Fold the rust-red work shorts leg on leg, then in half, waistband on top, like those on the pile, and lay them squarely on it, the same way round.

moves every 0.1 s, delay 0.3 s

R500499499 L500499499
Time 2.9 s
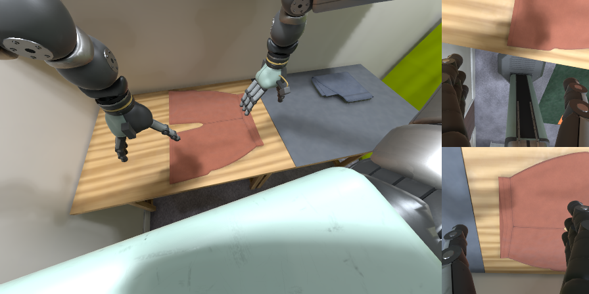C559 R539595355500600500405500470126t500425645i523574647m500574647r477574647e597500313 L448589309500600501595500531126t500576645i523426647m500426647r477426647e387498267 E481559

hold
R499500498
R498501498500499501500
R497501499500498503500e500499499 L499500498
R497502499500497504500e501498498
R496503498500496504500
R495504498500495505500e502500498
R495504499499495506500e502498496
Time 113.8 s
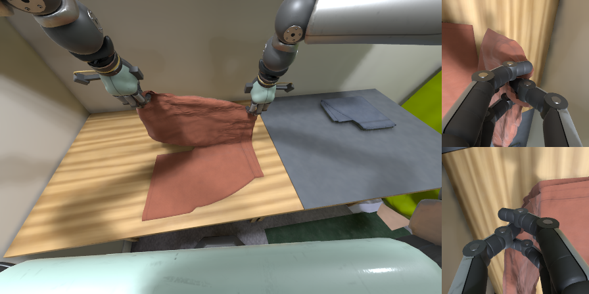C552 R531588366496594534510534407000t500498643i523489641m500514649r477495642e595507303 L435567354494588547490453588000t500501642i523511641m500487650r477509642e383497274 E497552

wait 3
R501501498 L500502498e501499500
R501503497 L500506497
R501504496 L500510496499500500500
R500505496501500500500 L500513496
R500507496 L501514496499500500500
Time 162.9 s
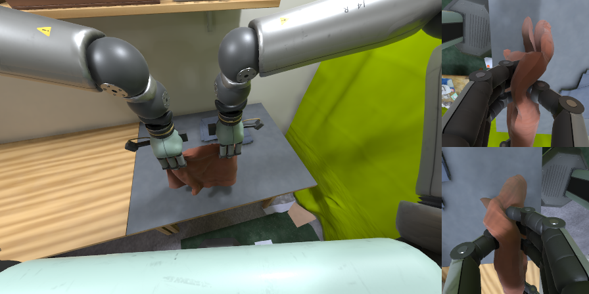C552 R504599322500600500521500402003t500484644i523498644m500505648r477499645e574504309 L464599313500600500479500598004t500518643i523506644m500496647r477501644e397500291 E497552

R513501501503500501500 L513501502503500501500
R514501502504500501500 L514501502504500501500
R515502502504500501500 L515502502504500501500
R517502502504500501500 L516502502505500501500
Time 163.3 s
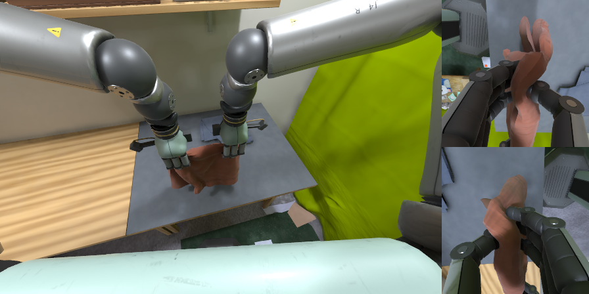C552 R508599323499600504521504402003t500484644i523498644m500505648r477499645e579504308 L468599314499600503479497598004t500518643i523506644m500496647r477501644e402499293 E497552

R518501503505500501500 L518501503505500501500
R519501503506500501500 L519501503505500501500
R520502503505500501500 L520502504506500501500
R521502503505500501500 L520502504506500501500e526494505
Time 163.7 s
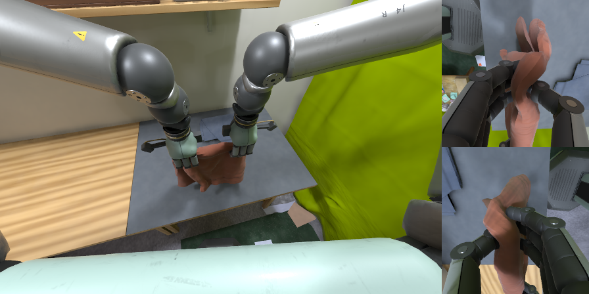C552 R515600325497599510521510403003t500484644i523498644m500505648r477499645e587505305 L475600316498600510479490597004t500518643i523506644m500496647r477501644e410498296 E497552

R521502504506500501500 L520502504506500501500
R521502504506501501500e520502489 L520502503506500501500
R520502503506501501500e521503488 L520502503506500501500
R520502503506500501500e522505488 L520502504506500502500
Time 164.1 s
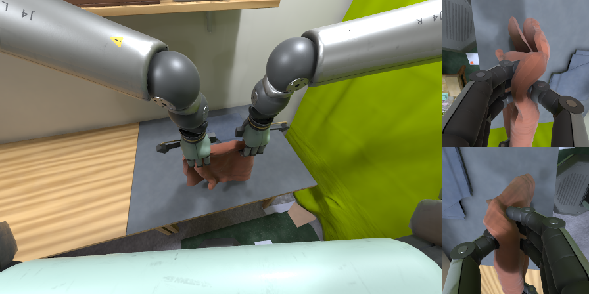C552 R524601327496598518521518404003t500484644i523498644m500505648r477499645e596506301 L484601318496598518479482596004t500518643i523506644m500496647r477501644e420496299 E497552

R520502503505500501500e521506488 L519501504506500501500
R519501504505500501500 L518501504505500501500
R517501503505500501500 L517502503505500501500
R516502502505500500500 L516502503505500501500
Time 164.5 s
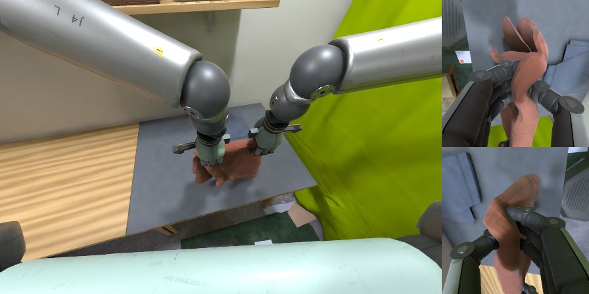C552 R533601329494596526520526406003t500484644i523498644m500505648r477499645e605508296 L493601320494596526479473594004t500518643i523506644m500496647r477501644e432495300 E497552

R515502502505500500500 L514501502504500501500
R513501502504500501500 L512501502504500501500
R511501501503500501500 L511501502504500501500
R509501501503500500500 L509501501503500500500
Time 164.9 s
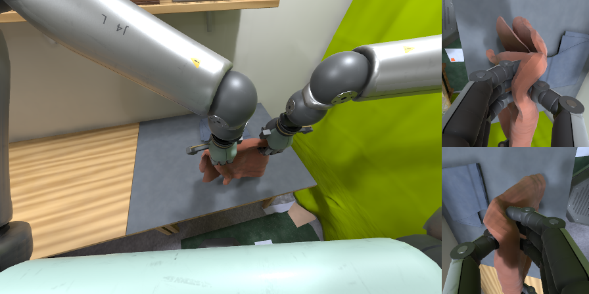C552 R540602331493594533520533408003t500484644i523498644m500505648r477499645e613512291 L500602322493594532480467592004t500518643i523506644m500496647r477501644e442496301 E497552

R507501501503500500500 L507501500503500500500
R503500500 L503501500
R500500499
hold
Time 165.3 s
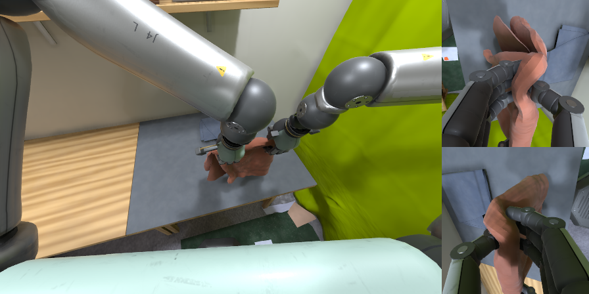C552 R545602332492593536520537409003t500484644i523497644m500505648r477499645e618515288 L504602323492593536480463591004t500518643i523506644m500496647r477501644e448496300 E497552

hold
hold
hold
R498501499 L498501499
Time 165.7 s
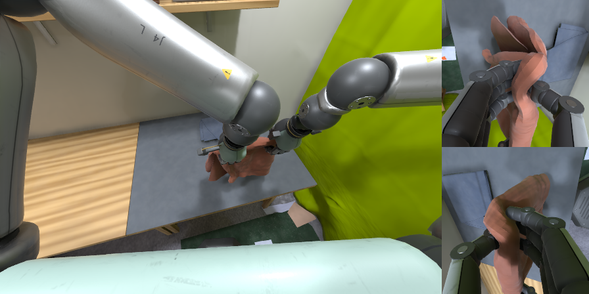C552 R545602332492593537520537409003t500484644i523497644m500505648r477499645e618515287 L505602323492593537480462590004t500518643i523506644m500496647r477501644e449496300 E497552

L497502499
hold
hold
hold
hold
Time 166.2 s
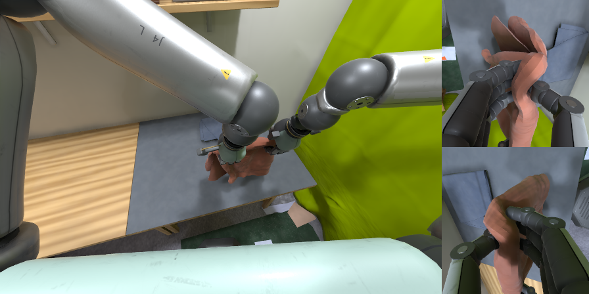C552 R545603332492593537520537409003t500484644i523498644m500505648r477499645e618515288 L505603323492593537480462590004t500518643i523506644m500496647r477501644e448496301 E497552

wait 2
L499499499
Re500501497 Le498500495
R499499499e500503495 Le497502494
Re501505495 Le496504495
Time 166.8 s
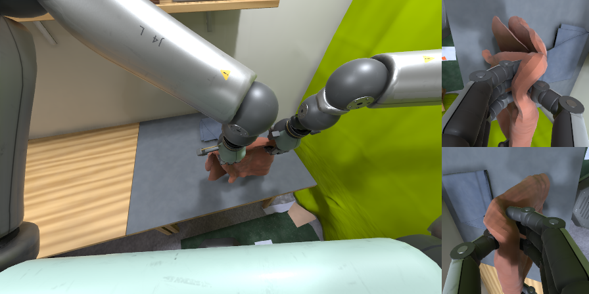C552 R545603332492593537520537409003t500484644i523497644m500505648r477499645e618515288 L504603323492593537480462590004t500518643i523506644m500496647r477501644e449496300 E497552

Re501506495 Le496504495
R499500498e501507494 Le495506494
Re501508494 Le494507493
Re501510493 Le494508493
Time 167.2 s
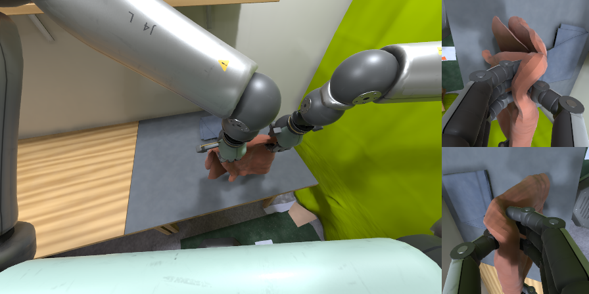C552 R545598332492593537520538409003t500484644i523497644m500505648r477499645e618513286 L504598324492593537480462590004t500518643i523506644m500496647r477501644e447493298 E497552

Re501511493 Le494509492
R499499499e500512493 Le494510491
Re500512492 Le494511491
Re500513492 Le494512491
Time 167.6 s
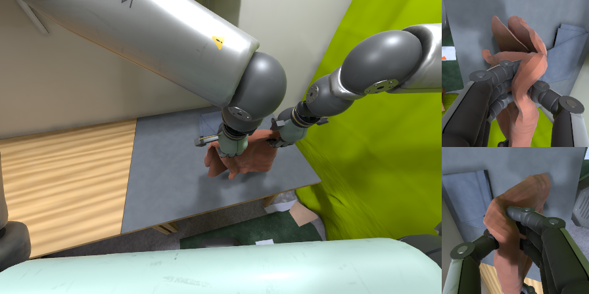C552 R545591332492593537520538409003t500484644i523497644m500505648r477499645e619510283 L505591324492593537480462590004t500518643i523506644m500496647r477501644e445490295 E497552

Re500513493 Le495512491
Re499513494 Le495512490
Re499513493 Le496512490
Re499513493 Le496513490
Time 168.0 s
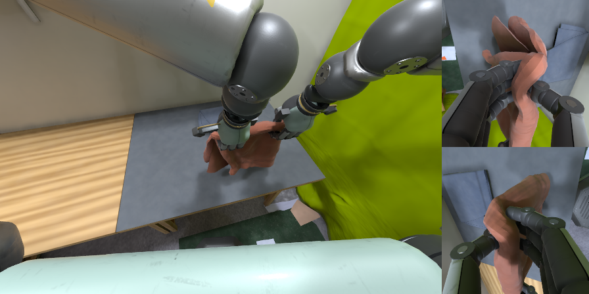C552 R545581332492593537520538409003t500484644i523497644m500505648r477499645e619507280 L505582324492593537480462590004t500518643i523506644m500496647r477501644e442486292 E497552

Re498514494 Le496513490
Re498514494 Le497513490
Re498513494 Le498513490
R499500499e498513494 Le498513490
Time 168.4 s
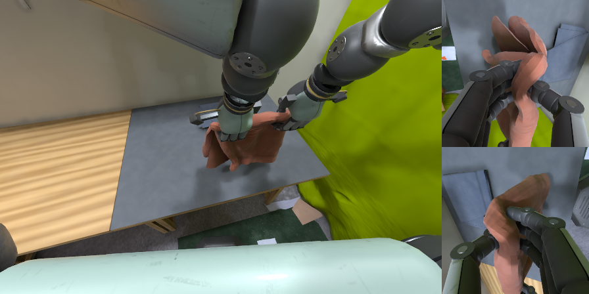C552 R545573332492593537520538409003t500484644i523497644m500505648r477499645e618503278 L505573324492593537480462590004t500518643i523506644m500496647r477501644e441482288 E497552

Re497513495 Le499513491
Re498511496 L499501499e499511492
Re498509497 Le500509493
R499501499e498507497 Le500508494
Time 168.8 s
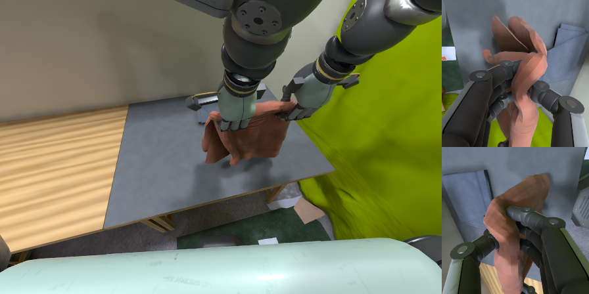C552 R545563332492593537520538409003t500484644i523497644m500505648r477499645e617500275 L505563324492593537480462590004t500518643i523506644m500496647r477501644e439479283 E497552

Re498506498 Le500507495
L499501498
Re499503499 Le501503498
hold
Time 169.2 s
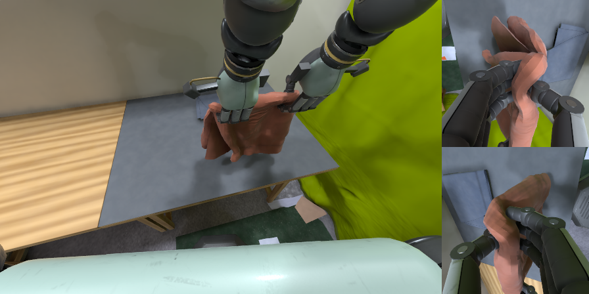C552 R545558332492593537520537409003t500484644i523497644m500505648r477499645e616498273 L504558324492593537480462590004t500518643i523506644m500496647r477501644e439477281 E497552

hold
hold
hold
hold
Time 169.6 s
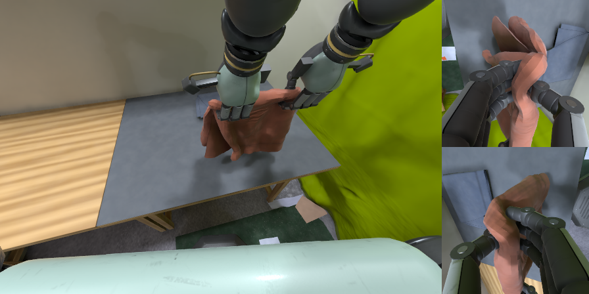C552 R545557332492593537520537409003t500484644i523497644m500505648r477499645e616498273 L504557324492593537480462590004t500518643i523506644m500496647r477501644e439477280 E497552

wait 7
B503501500
B511501500
B522502500
B534503500
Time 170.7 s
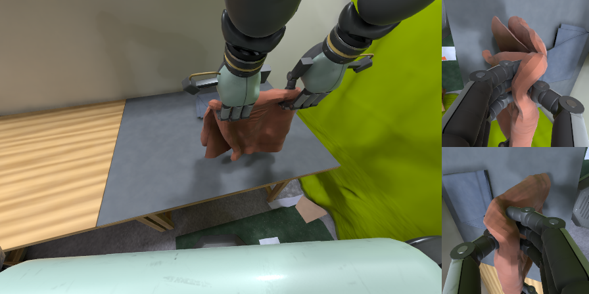C552 R545557333492593537520538409003t500484644i523497644m500505648r477499645e616498274 L504557324492593537480462590004t500518643i523506644m500496647r477501644e439477281 E497552

B544504501
B550504501
B553504501
B554505500
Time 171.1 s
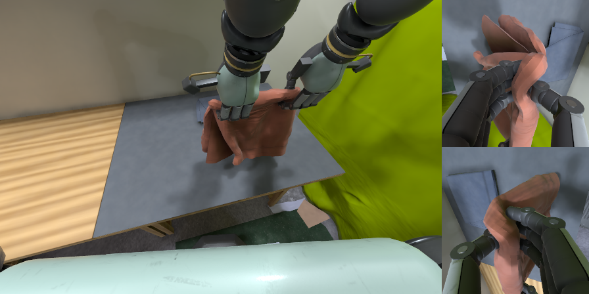C552 R545557333492593537520538409003t500484644i523497644m500505648r477499645e615498274 L504557324492593537480462590004t500518643i523506644m500496647r477501644e439477281 E497552

B553505500
B548504500
B541503501
B531502501
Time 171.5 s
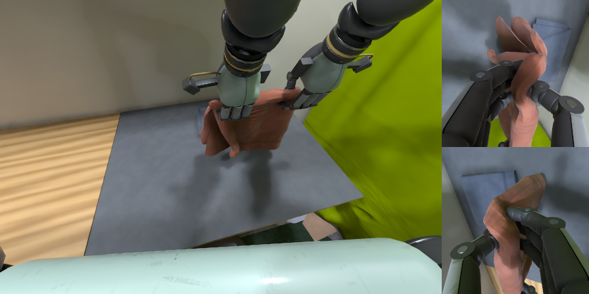C552 R545557332492593537520537409003t500484644i523497644m500505648r477499645e616498273 L505557324492593537480462590004t500518643i523506644m500496647r477501644e439477280 E497552

B520502500
R503498494501500501500 B509501500
hold
hold
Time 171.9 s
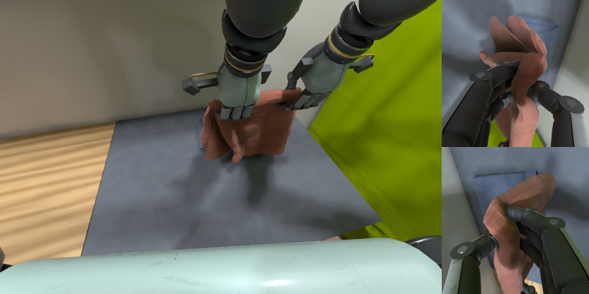C553 R546557331493593536520537409003t500484644i523497644m500505648r477499645e619497269 L505557322492593536480463591004t500518643i523506644m500496647r477501644e442476277 E497552

hold
hold
hold
hold
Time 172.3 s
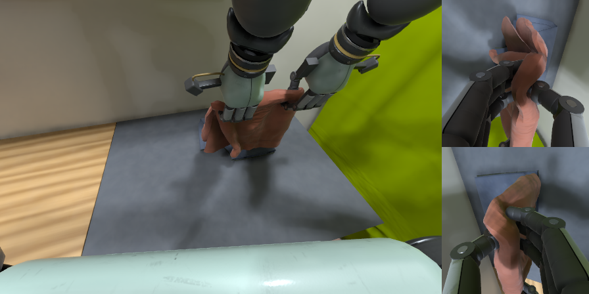C552 R546556331492593537519538410003t500484644i523497644m500505648r477499645e619498271 L506556322492592537480462590004t500518643i523506644m500496647r477501644e441476279 E497552

hold
R503500497
hold
hold
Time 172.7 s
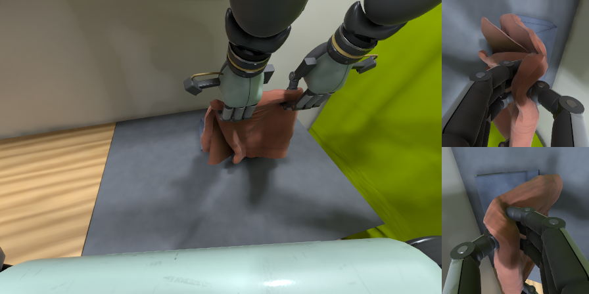C552 R546556331492593537520537409003t500484644i523497644m500505648r477499645e619498270 L506557322492593537480462590004t500518643i523506644m500496647r477501644e442476278 E497552

hold
hold
hold
hold
